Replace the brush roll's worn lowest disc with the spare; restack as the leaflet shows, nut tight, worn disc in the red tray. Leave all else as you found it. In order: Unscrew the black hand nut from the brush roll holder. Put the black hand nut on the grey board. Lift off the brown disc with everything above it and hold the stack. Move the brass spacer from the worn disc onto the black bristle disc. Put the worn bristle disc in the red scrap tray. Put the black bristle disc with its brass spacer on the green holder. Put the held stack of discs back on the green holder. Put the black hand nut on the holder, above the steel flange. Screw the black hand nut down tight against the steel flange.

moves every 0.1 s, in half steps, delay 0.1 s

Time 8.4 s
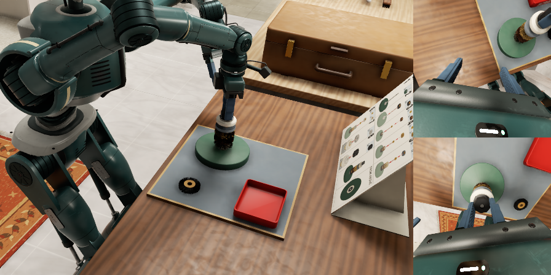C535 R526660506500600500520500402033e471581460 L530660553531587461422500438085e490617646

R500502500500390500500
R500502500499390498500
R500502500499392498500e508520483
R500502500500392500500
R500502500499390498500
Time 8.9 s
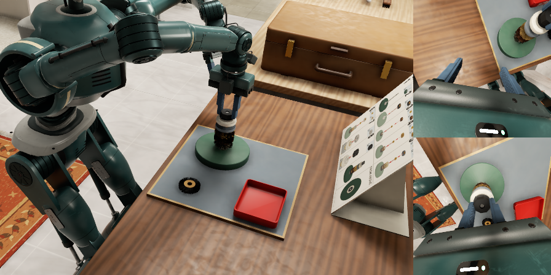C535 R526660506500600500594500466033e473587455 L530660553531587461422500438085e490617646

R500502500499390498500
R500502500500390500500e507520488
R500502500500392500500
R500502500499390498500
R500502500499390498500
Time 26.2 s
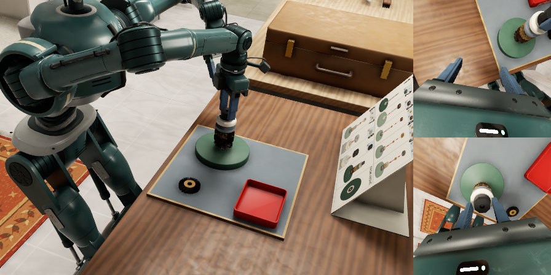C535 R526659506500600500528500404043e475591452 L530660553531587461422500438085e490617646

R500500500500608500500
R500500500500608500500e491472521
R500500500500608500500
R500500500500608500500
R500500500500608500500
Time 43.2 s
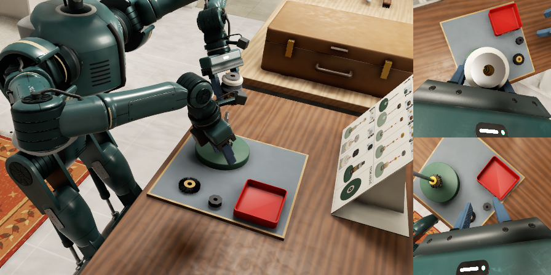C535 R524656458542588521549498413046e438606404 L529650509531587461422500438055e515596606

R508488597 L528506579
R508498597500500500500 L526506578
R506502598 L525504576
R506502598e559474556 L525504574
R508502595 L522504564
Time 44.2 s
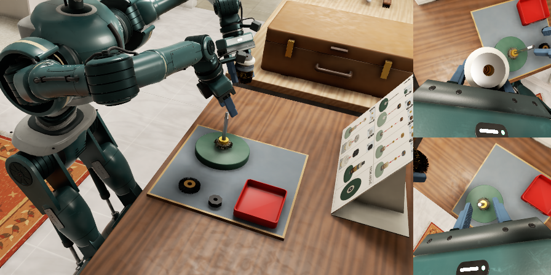C535 R528654505544587522545500410046e465596429 L540651542531587461422500438055e501610635

hold
hold
hold
R500524500
R500550500
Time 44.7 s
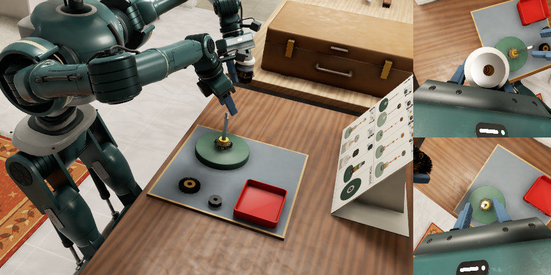C535 R528654506544587522545500411046e465596429 L540651542531587461422500438055e501610635

R500570500e513524503
R500578500
R499572502
R498560501500500500496
R499546498
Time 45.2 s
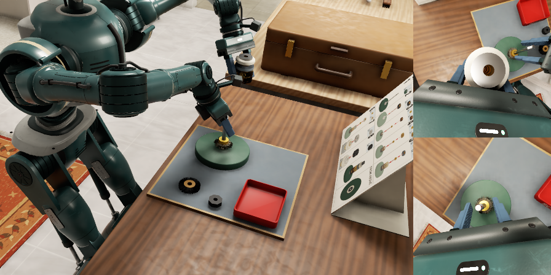C535 R528673507544587522545500411046e469603430 L540651542531587461422500438055e501610635

R500532500
R500516500
R500506500
hold
hold
hold
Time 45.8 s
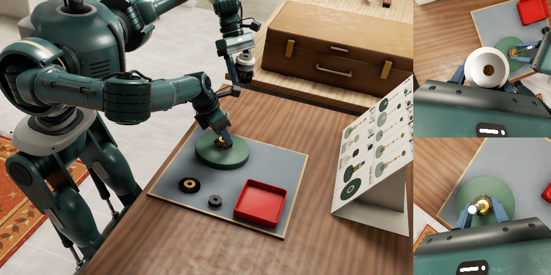C535 R528679507544587522545500411042e470608430 L540651542531587461422500438055e501610635

R500504500
R501510502500500500460
R501508502500500500460
R500502500500500500463
hold
R498496501
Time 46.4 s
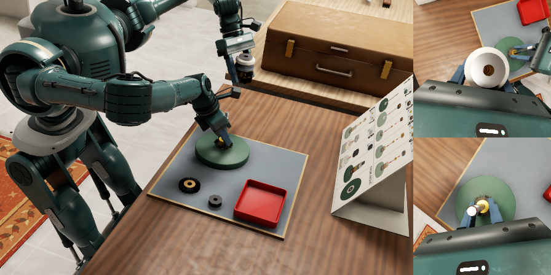C535 R528681507544587522545500411027e471608430 L540651542531587461422500438055e501610635

R498474501
R500446500e490468501
R500422500e483454498
R500406500e479452498
R499402498e479456498 Le498494501
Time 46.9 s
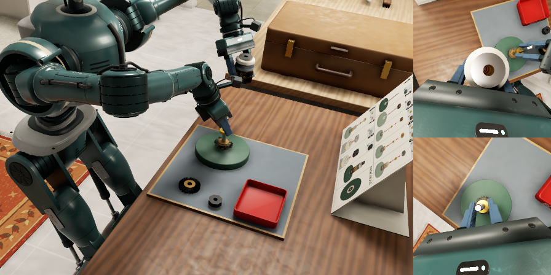C535 R528670507544587522545500411027e468602430 L540651542531587461422500438055e501610635

R496404493e476460494
R481426470
R467454441
R456478423
R450496416
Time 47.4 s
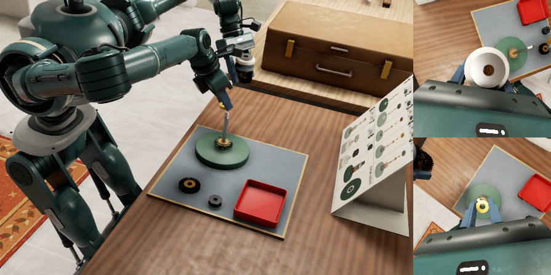C535 R524648500544587522545500411027e459594424 L540651542531587461422500438055e501609635

R449502414
R449506414e416522438
R450522418e417528446
R456542425e425538454
R468566445
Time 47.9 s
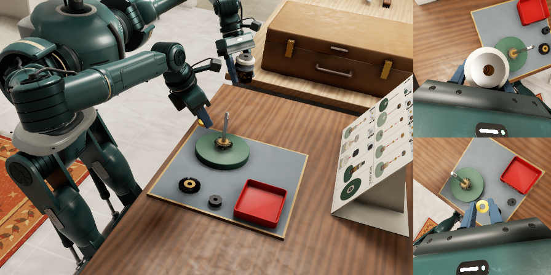C535 R510649476545587522545500411027e437600406 L540651542531587461422500438055e501609635

R480586464
R489596484
R496596495 L500500500
R499586498e512530497
R500570500e515522502
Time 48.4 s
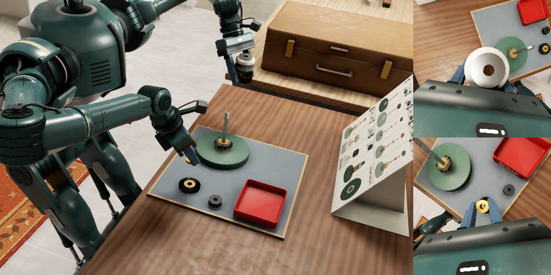C535 R505672467544587522545500411027e430612400 L540651542531587461422500438055e501609635

R500552500
R500536500
R500518500
hold
R498500501
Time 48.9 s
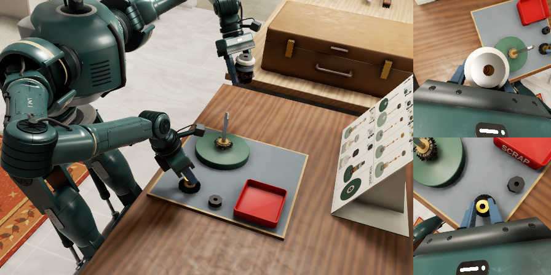C535 R505685467544587522545500411027e433617400 L540651542531587461422500438055e501609635

hold
hold
hold
R501506498
R503512495
R501512496
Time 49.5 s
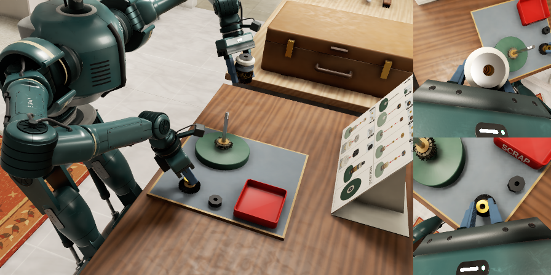C535 R505686467544587522545500411027e433618400 L540651542531587461422500438055e501609635

R499508498500500500511
hold
hold
hold
hold
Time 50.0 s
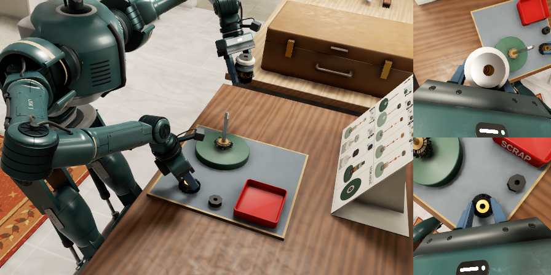C535 R505688467544587522545500411038e433619400 L540651542531587461422500438055e501609635

hold
R502476506
R504452515500500500512
R512454542e536470517
R520470571500500500522e566472529
R526478586e582478542
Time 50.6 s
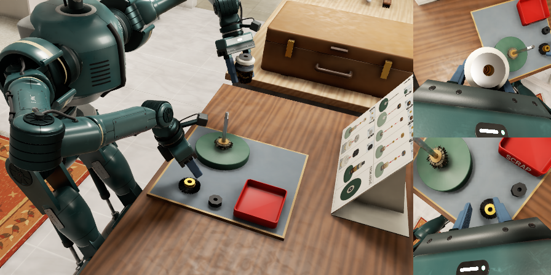C535 R507680474544587522545500411053e436615402 L540651541531587461422500438055e501609635

R525482589500500500516e585482553
R526486588e583486560
R529490581500500500504e575492562
R533502566e561500554
R539512550e547508543
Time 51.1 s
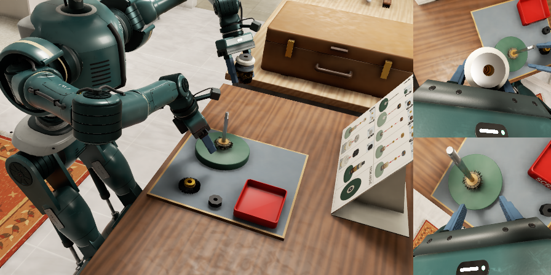C535 R515676497544587522545500411075e459610416 L540651542531587461422500438055e501609635

R543520536e540514539
R543524528
R541528520499500498497
R536524517
R522514511
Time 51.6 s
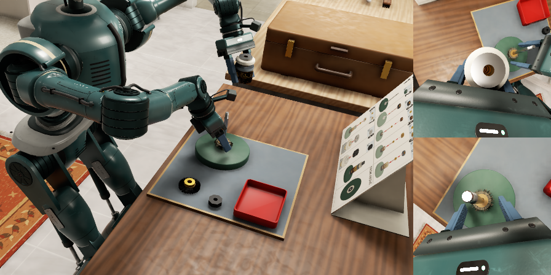C535 R526683506544587522545500410072e470614427 L540651542531587461422500438055e501609635

hold
hold
R498498499500500500460
R500500500500500500460
R500500500500500500460
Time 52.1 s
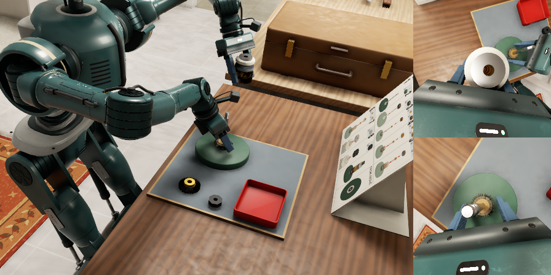C535 R528683507544587522545500411058e471615429 L540651542531587461422500438055e501609635

R500500500500500500460
R500500500500500500490
R500500500500500500490
R498500501500500500490
hold
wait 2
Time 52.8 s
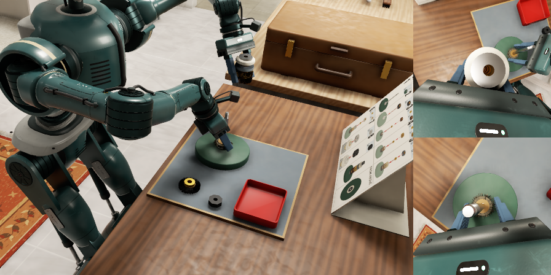C535 R527683507544587522545500411053e471615429 L540651542531587461422500438055e501609635

hold
R500472500
R502442499
R500418500
R500404500e482446497
R500396500e482444501
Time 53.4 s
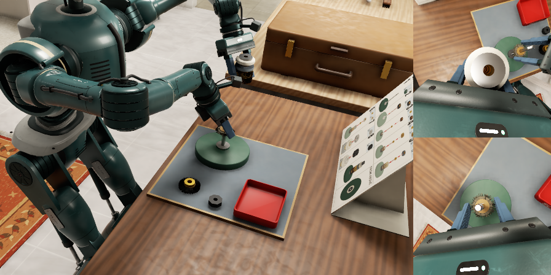C535 R528670507544587522545500410053e470610428 L540651542531587461422500438055e501609635

R503398495e481454499
R511420472e478472487
R524442446e474488474
R534470422e471504464
R540490410
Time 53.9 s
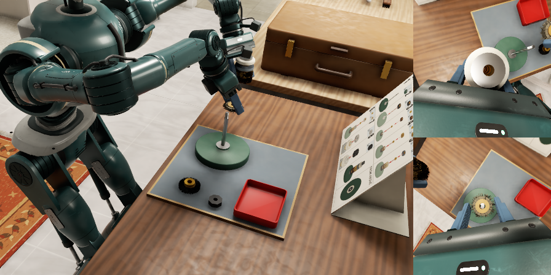C535 R531648498544587522545500411053e464599425 L540651542531587461422500438055e501609635

R540502406
R542502405
R542508405500500500500
R540514406
R538532411
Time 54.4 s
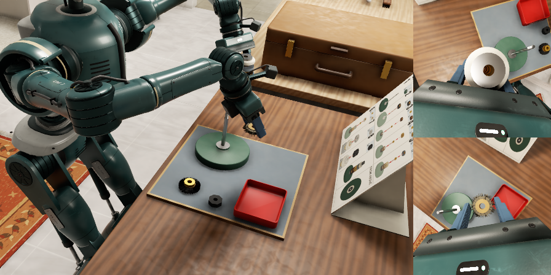C535 R543649472544587522545500411053e458606417 L540651542531587461422500438055e501609635

R536548420
R529568434
R523582448
R513592465
R507592481
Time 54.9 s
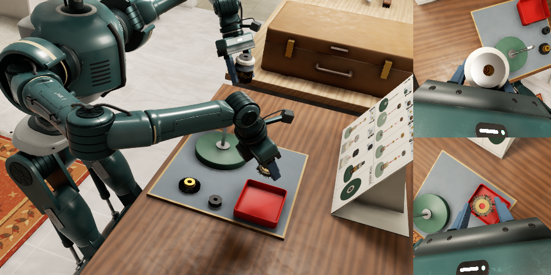C535 R551666454544587522545500411053e457616413 L540651542531587461422500438055e501609635

R504576491e502528499
R499556498
R498530501
hold
R500500500
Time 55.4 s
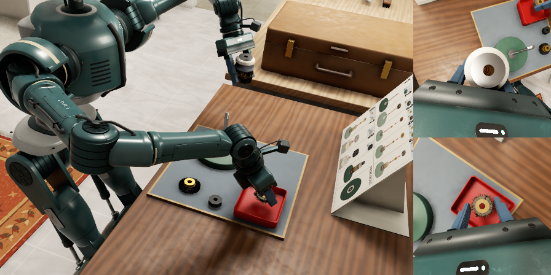C535 R552682452544587522545500411053e457624413 L540651542531587461422500438055e501609635

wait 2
R501520502
R502538501
R502538499
R500524500500500500511
R499512502
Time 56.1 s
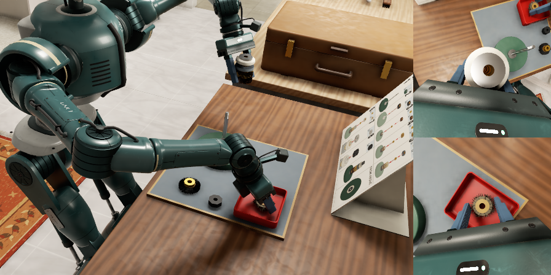C535 R552689452544587522545500411053e458627413 L540651542531587461422500438055e501609635

hold
R500500500
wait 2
R500472500
R496446501500500500503
R472440510
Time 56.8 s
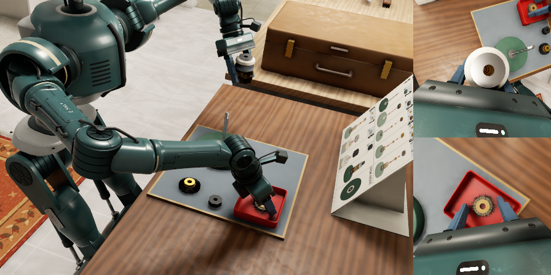C535 R552687452544587522545500411064e458627413 L540651541531587461422500438055e501609635

R441454518
R420474524
R409494529500500500505
R405502530e444486470
R403502531501500502504
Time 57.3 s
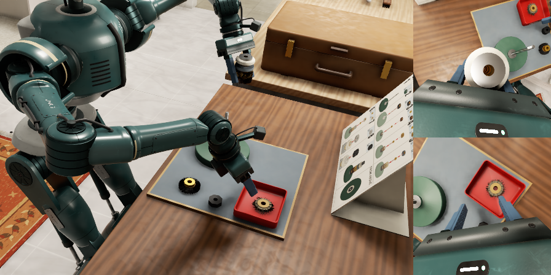C535 R536677457545587522545499410072e447621406 L540651542531587461422500438055e501609635

R403502531
R407506530
R420514526
R437522521
R462534513
